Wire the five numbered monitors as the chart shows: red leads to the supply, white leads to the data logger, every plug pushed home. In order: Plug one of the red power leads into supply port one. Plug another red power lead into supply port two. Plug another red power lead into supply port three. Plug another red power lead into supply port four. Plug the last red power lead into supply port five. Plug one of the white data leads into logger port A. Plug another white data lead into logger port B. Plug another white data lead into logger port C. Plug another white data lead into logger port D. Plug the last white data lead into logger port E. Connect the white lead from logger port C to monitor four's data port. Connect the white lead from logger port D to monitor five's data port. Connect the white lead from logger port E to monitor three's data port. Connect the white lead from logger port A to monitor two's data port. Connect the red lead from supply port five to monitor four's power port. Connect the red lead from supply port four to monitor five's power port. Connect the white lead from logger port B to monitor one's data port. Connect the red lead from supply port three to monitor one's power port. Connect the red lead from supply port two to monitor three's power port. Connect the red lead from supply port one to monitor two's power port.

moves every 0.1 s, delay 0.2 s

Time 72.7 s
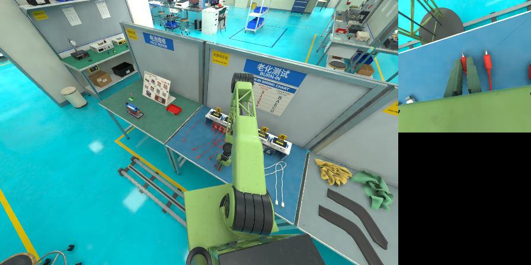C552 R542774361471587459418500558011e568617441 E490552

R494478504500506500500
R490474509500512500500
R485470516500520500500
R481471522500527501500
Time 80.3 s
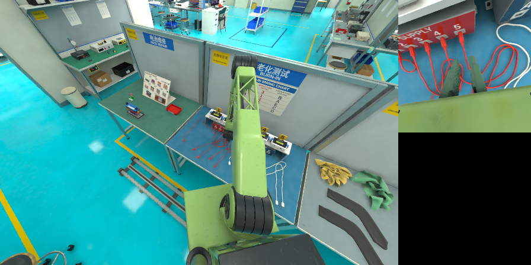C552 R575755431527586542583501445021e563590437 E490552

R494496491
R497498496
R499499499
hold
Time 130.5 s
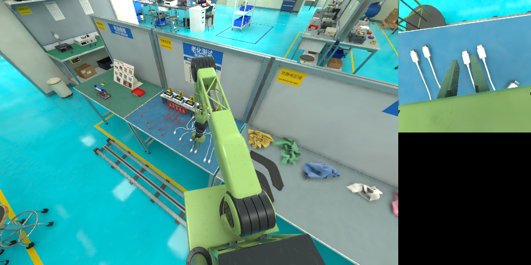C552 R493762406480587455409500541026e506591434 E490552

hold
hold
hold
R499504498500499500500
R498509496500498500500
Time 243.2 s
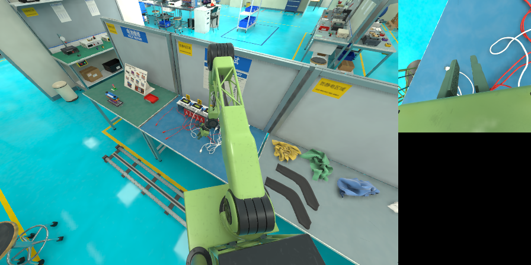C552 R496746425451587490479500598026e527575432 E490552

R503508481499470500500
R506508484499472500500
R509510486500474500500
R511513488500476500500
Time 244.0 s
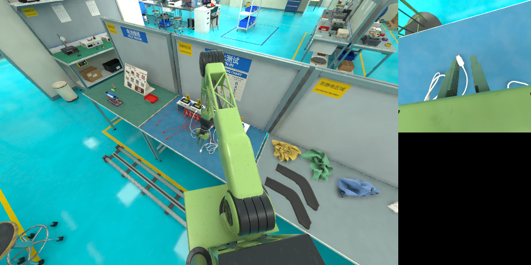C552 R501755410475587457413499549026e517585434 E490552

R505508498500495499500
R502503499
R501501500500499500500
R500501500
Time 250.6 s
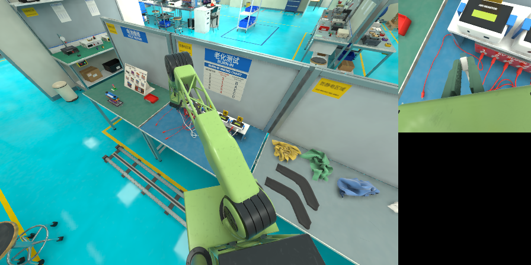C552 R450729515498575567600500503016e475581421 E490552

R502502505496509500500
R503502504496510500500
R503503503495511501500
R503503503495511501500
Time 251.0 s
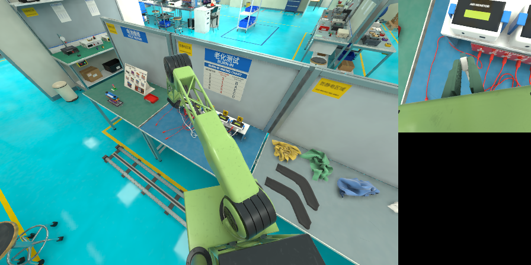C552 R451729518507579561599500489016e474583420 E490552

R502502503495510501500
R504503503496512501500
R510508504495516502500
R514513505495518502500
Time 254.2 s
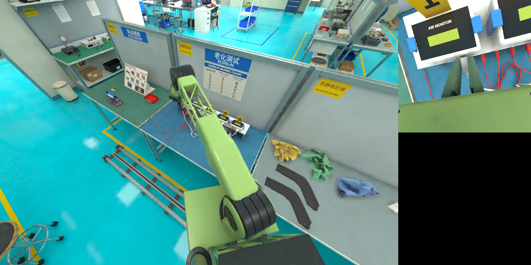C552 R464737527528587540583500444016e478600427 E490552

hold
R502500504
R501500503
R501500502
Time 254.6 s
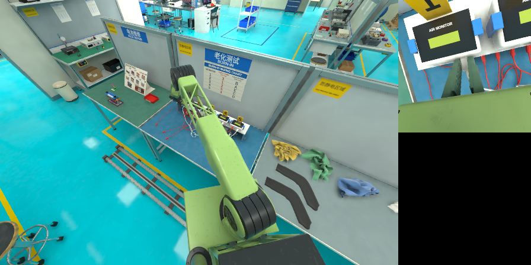C552 R465737527527587541583500445016e478600427 E490552

R501500501
R501500501
hold
hold
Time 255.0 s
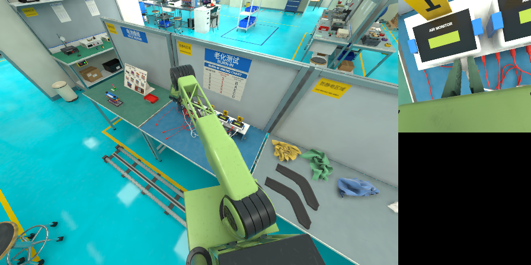C552 R464737527527587541583500445016e478599427 E490552

R500500500500500500500
hold
hold
hold
R500500500500500500510
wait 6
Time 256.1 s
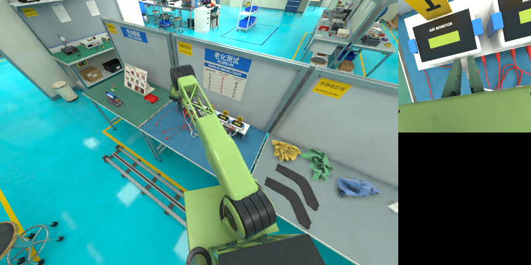C552 R464737527527587541583500445019e478600427 E490552

hold
R500499499
R499495498
R496489494
R490485485
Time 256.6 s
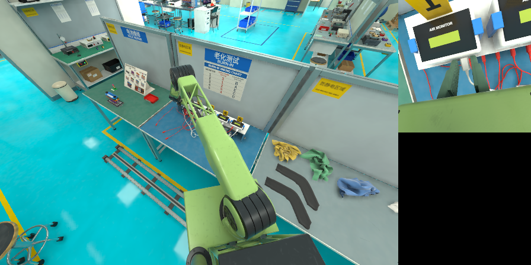C552 R464737527527587541583500445026e478599427 E490552

R485483478
R482483473
R481486472
R484488476500500499500
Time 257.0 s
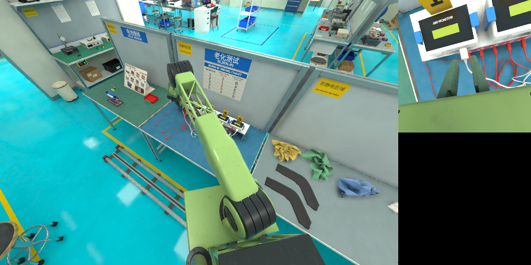C552 R460731521527587542583500445026e475591423 E490552

R488491482
R492495488
R496498493
R499499497
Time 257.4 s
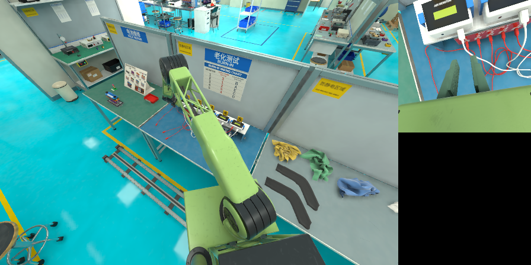C552 R453726510528586542583500445026e469582418 E490552

hold
hold
hold
B503503500
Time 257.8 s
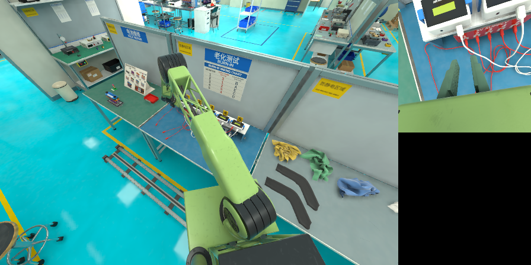C552 R452725509528586542583500445026e468581417 E490552

B510510500
B519520500
B527529500
B534536500
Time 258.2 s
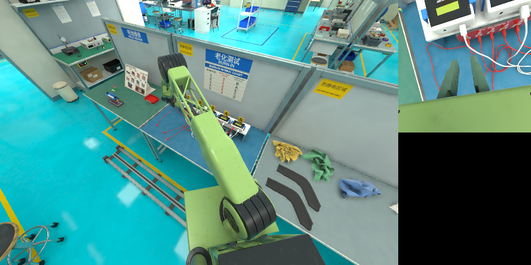C552 R452725509528587542583500445026e469581416 E490552

B538541500
B541543500
B542544500
B541544500
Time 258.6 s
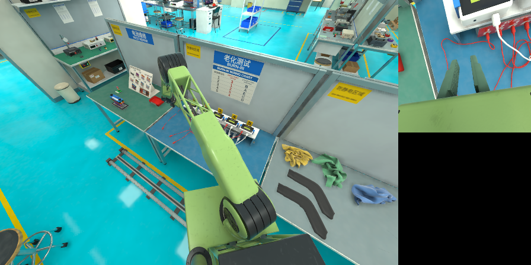C552 R452725509528587542583500445026e471581415 E490552

B538540500
R500500500 B533535500
B526528500
B519520500
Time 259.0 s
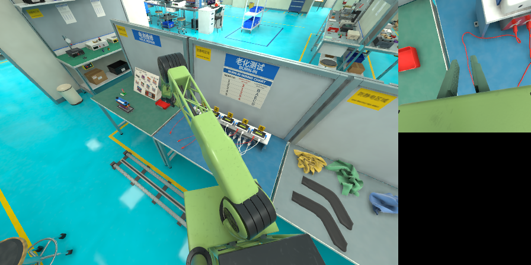C552 R452725508528587542583500445026e470581415 E490552

B510510500
hold
hold
hold
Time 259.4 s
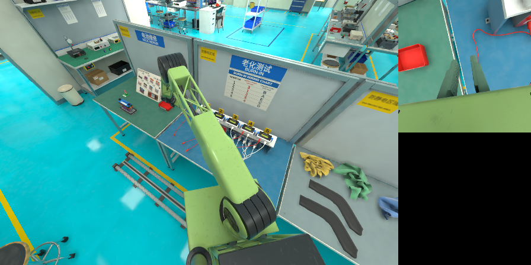C552 R452726508528587541583499445026e468581416 E490552

hold
hold
hold
R500501500501497499495
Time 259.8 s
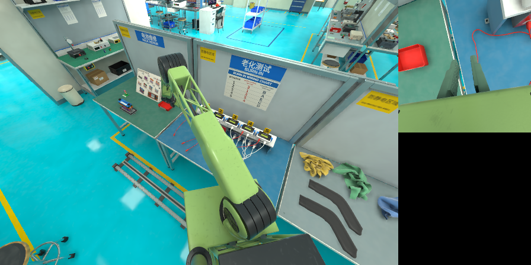C552 R452725508528587542583500445026e468581417 E490552

R500502499502493499500
R499502498503488499500
R499501498504485498500
R498502497504484498500
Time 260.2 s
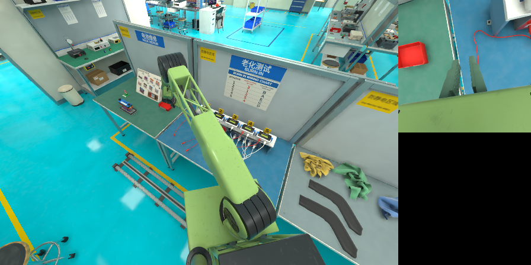C552 R452726508526585546587500451021e468581417 E490552

R497503495504485499500
R497503494503486499500
R497503494503486499500
R498503494503487500500
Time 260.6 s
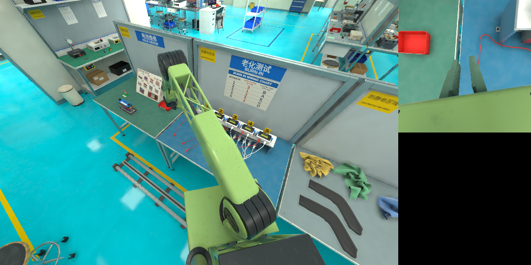C552 R451727506516582555596500473021e469578416 E490552

R497503493502487500500
R497503492502487500500
R496503492503487500500
R496503492503487500500
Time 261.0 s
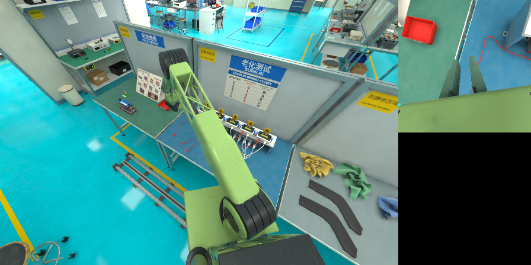C552 R450728503504579561600499493021e471576416 E490552

R496503490502486500500
R496504487501485501500
R496504486501484501500
R496505485501484501500
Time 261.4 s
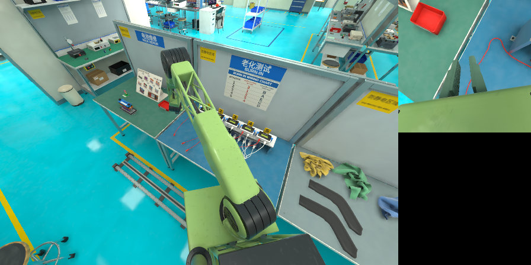C552 R448729499492577563599499514021e473575417 E490552

R496505482501483501500
R496506478501480500500
R496507475501479500500
R497508470500477501500
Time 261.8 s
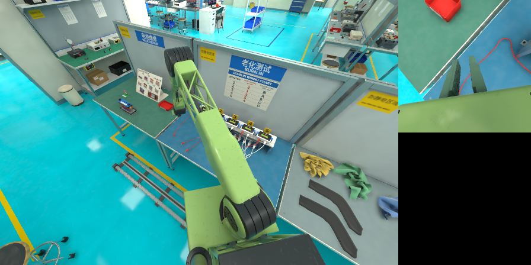C552 R446732491475576560592500539021e477574419 E490552

R498510465499475501500
R501511460499473500500
R503512455498471498500
R506513452498470497500
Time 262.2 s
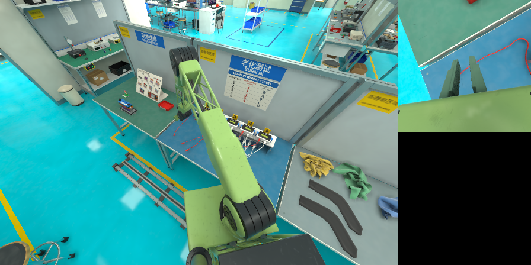C552 R445736477455576547572500569021e483575421 E490552

R510513449498470497500
R514514447497470497500
R517514447498470496500
R521515448499470495500
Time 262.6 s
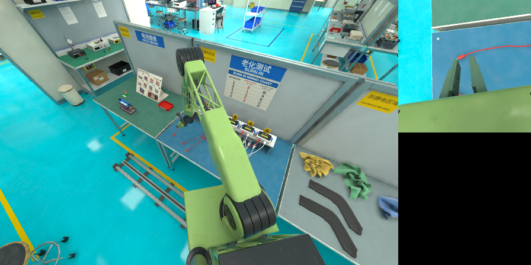C552 R448741455443579522535499594021e489577424 E490552

R523514448499471495500
R526514451499472495500
R527514455500474495500
R525515460501476496500
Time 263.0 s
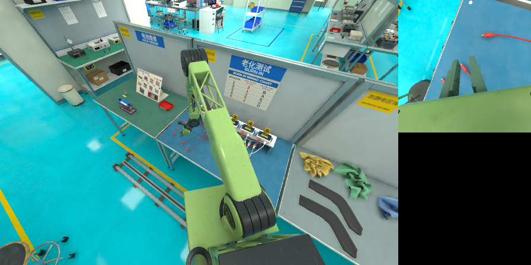C552 R458747432445583496492500600021e494579427 E490552

R523518464501477497500
R519521472500479498500
R514523479500482499500
R509519486500486499500
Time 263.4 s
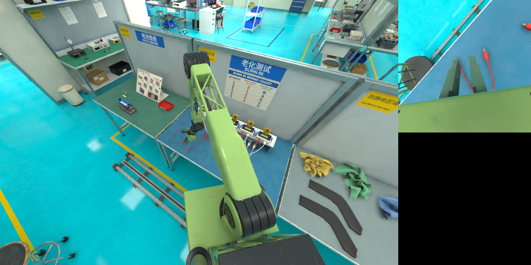C552 R469754415454586479457500590021e497583429 E490552

R506512492500491499500
R503507496
R501503499500498500500
R500501500
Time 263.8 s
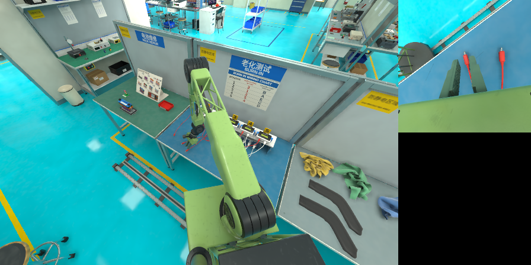C552 R472761409459587471441500581021e497591431 E490552

hold
hold
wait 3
R499504499
R497509498
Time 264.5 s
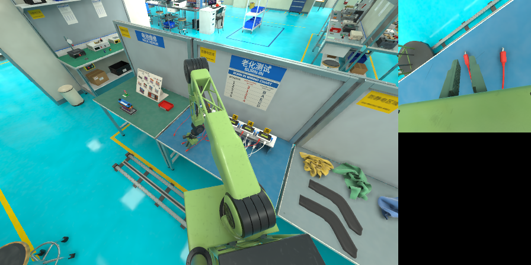C552 R472762409460587470440500580021e497592432 E490552

R496513498
R496515498
R498514498
R499511499
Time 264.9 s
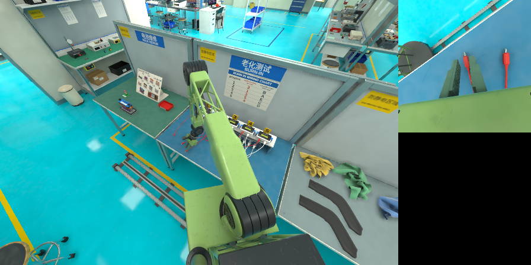C552 R471766408460587470440500580021e495595432 E490552

R499509500
R500509500
R500507500
R500504500
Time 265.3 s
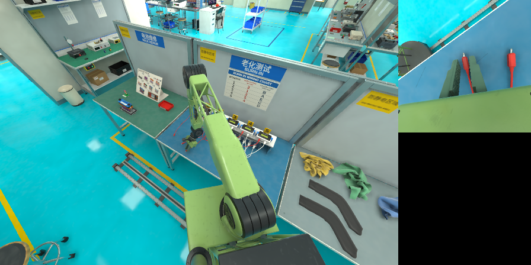C552 R471771408460587470440500580021e494601433 E490552

R500503500
hold
R500501500
R500500500500500500479
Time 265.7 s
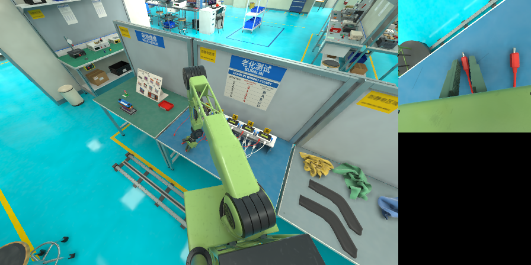C552 R471773408460587470440500580021e494603433 E490552

hold
hold
hold
hold
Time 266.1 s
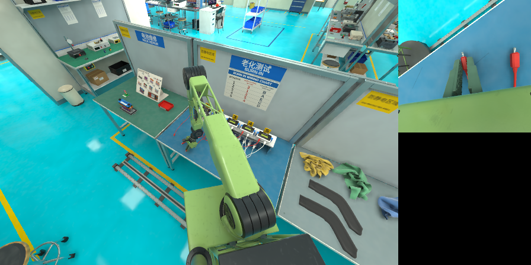C552 R471773408460587470440500580012e494603433 E490552

hold
hold
hold
R500494500
R499485501500501500500
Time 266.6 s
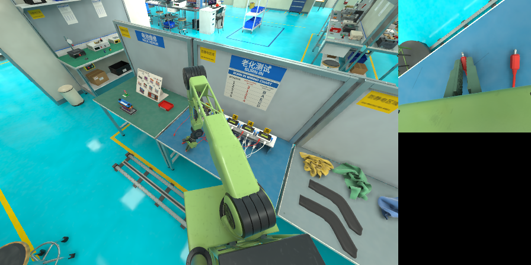C552 R471773408460587470440500580011e494603433 E490552

R497474505500505500500
R494466509500510500500
R491460517500517500500
R488458525500523500500
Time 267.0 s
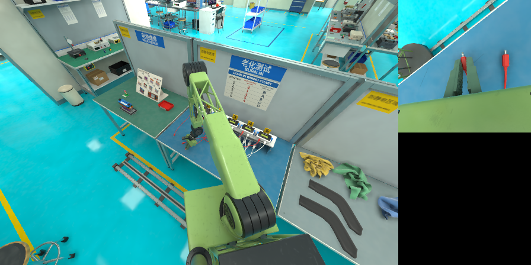C552 R470765409458587473445500584011e495597432 E490552

R487465535500527500500
R487475543500530500500
R489484549500531500500
R493489551500532500500
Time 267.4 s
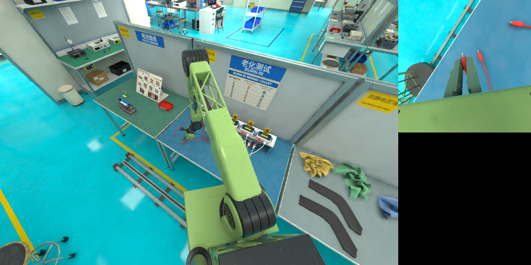C552 R464748423451587489479500598011e496579428 E490552

R498491552501532500500
R502491551501532500500
R505491549501532500500
R509492547501532500500
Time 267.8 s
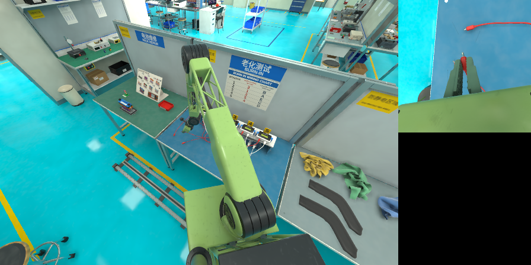C552 R462743445452587513528501596011e496574426 E490552

R513492546501532499500
R516491543500532499500
R519491538500530499500
R521492534501529499500
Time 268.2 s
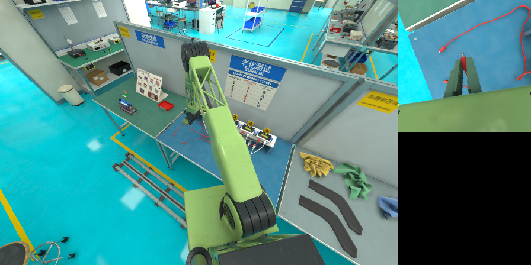C552 R467739465464587534570501572011e496571424 E490552

R521494529501528499500
R519495524500525499500
R519495521500523500500
R519495517500522500500
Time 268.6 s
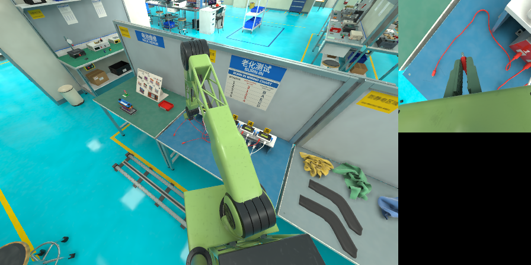C552 R476736480482587546593501536011e496569423 E490552

R519496513500521499500
R518497512500520499500
R518498511500519499500
R518498508500519499500
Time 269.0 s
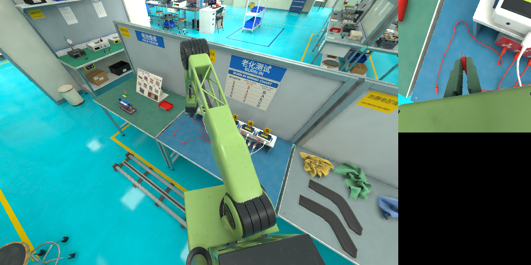C552 R484733487498587550600501503011e495568423 E490552

R517497507500520499500
R519500506500521499500
R521504506500521500500
R522508506500520500500
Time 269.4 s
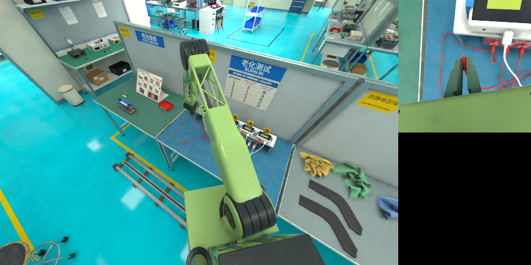C552 R491732491513587548596500473011e495568423 E490552

R522513506500517499500
R518513506500512499500
R511508506500506500500
R506501505
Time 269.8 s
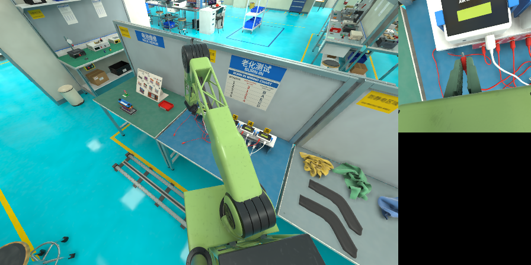C552 R501737493526587542585500447011e496573425 E490552

hold
R501500501
hold
R500500501
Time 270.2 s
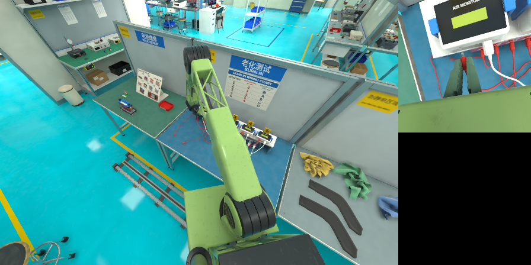C552 R503738495527587541583500445011e498576427 E490552

hold
R500500500
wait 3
R501500501
R502500503501501499500
R503500504
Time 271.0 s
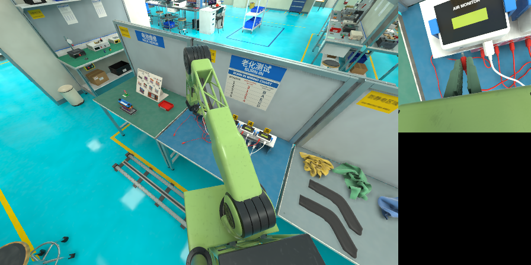C552 R503738495527587541583500445011e498576427 E490552

R503500504
R504500504
R503500504
R503500505
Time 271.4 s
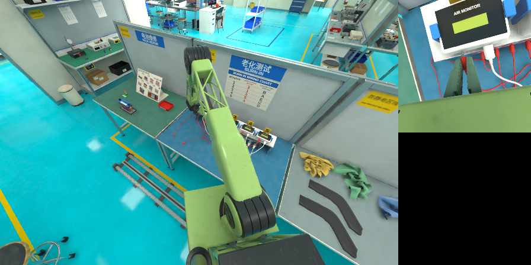C552 R505738497528586542583500444011e499577427 E490552

R504500506
R504500506
R505500507
R505500508
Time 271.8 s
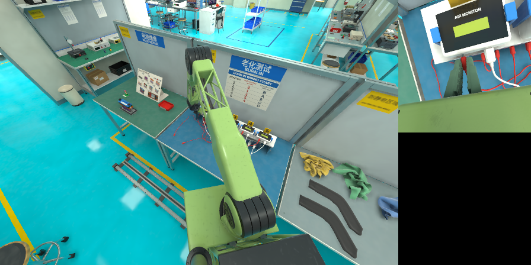C552 R506738498528587541583500444011e500577428 E490552

R505500507
R504500505
hold
R503500505
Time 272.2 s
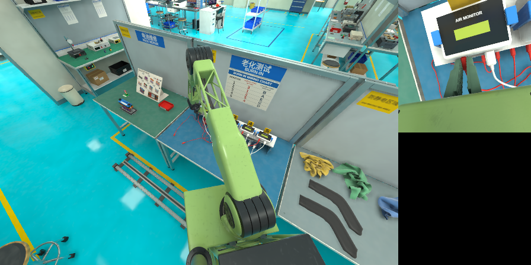C552 R507738499528587541583500444011e501577428 E490552

R502500503
R501500502
R501500501
hold
hold
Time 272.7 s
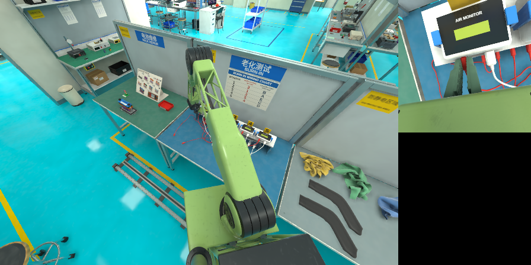C552 R506738499528587542583500444011e501577428 E490552

R500500500500500500500
hold
hold
hold
R500500500500500500510
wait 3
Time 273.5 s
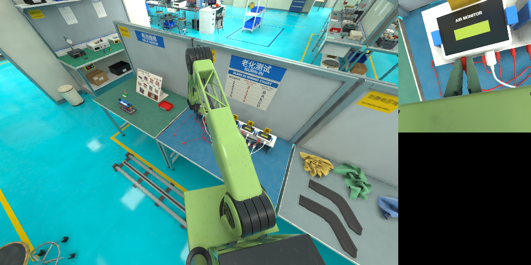C552 R506738499528587542583500444011e501577428 E490552

R499498499
R498492496
R494487493500497500500
R485485490500492500500
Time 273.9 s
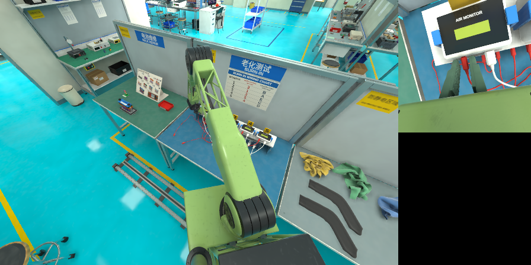C552 R506738499528587542583500444021e500577428 E490552

R477487490500487500500
R473493491500482500500
R472496493500480500500
R475501493500479500500
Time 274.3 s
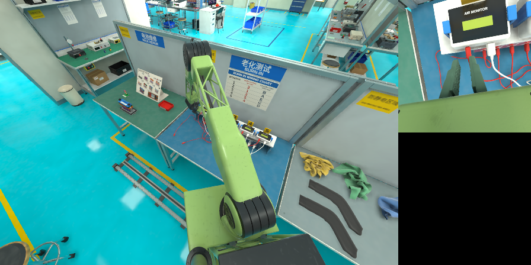C552 R500732495523587545589500455021e498570425 E490552

R479505495500480500500
R482507496500480500500
R481507496500480501500
R481507493500481501500
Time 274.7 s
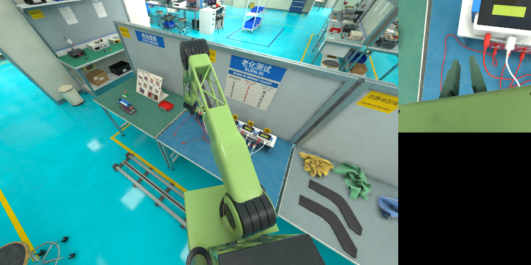C552 R488732492508586550599500484021e495569423 E490552

R482507492500481500500
R482507491500480500500
R482507488500480501500
R481507486499479501500
